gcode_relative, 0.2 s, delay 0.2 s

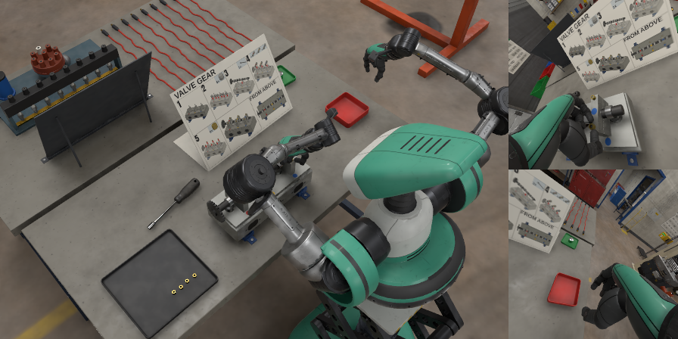R 472 -401 251, -1 0 -100, 97 -26 -1, 22, tips 15 21 124, 16 72 125, 6 44 74, -10 40 66, -21 39 60. L 433 -9 154, -1 0 -100, -91 -42 0, 7, tips 17 -31 106, 18 -63 108, 7 -43 69, -10 -40 60, -22 -40 54. Base. Camera -257 697 1404, 47 -38 -80, -65 -76 -2

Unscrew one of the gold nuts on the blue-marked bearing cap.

T2 G91 G1 X0.4 Y-0.1 Z0.1 A0.0 B0.1 C-23.5 S7.0
T2 M100 (ring) 0.1 0.2 1.6
T2 M100 (little) -0.2 0.0 1.0
